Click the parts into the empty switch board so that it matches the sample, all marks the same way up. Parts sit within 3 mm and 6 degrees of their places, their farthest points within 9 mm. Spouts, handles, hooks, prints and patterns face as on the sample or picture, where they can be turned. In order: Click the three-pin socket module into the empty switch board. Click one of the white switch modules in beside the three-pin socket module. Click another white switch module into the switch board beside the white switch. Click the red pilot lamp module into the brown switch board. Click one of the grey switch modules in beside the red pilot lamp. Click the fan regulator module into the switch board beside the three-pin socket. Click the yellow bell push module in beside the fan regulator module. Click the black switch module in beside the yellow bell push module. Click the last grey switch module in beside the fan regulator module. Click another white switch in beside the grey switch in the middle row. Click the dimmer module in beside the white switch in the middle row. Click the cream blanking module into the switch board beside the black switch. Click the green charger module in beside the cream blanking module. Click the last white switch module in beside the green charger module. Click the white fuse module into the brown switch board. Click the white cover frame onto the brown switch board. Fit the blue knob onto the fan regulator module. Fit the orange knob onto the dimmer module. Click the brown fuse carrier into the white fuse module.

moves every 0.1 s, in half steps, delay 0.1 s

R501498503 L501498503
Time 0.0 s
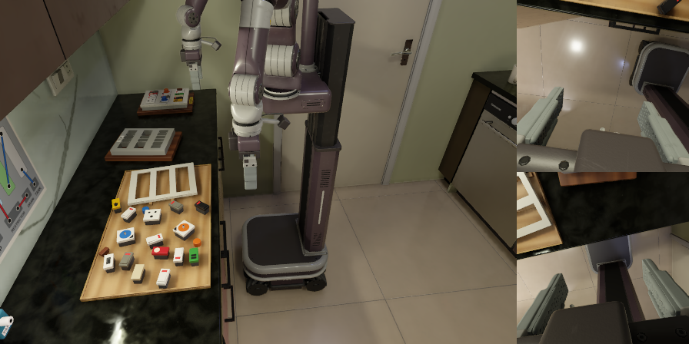C538 R442621545500600499493501600094e482516576 L493632416500600499494501600094e505523462

R501502503 L501502503
R501514503e500516500 L501512503e500516500
R501530503e502532501 L502528501e500532500
R501542503e500542500 L501540503e500542500
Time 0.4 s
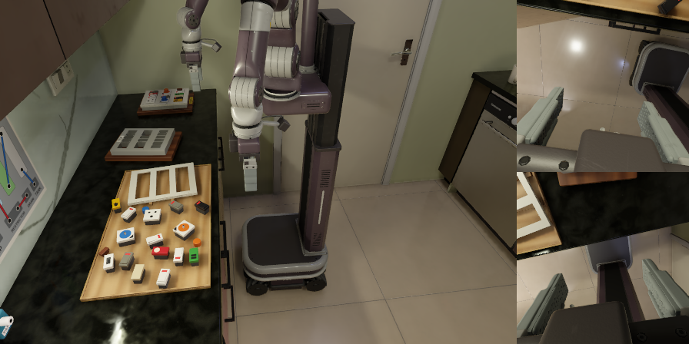C538 R442624545500600499493501600094e481517575 L493634416500600499494501600094e505524461

R502548501e495544496 L501548503e498546495
R502548501e495544496 L501548503e498546495
R501542503e498542499 L502542501e499542497
R501538503e502540501 L501536503e500540500
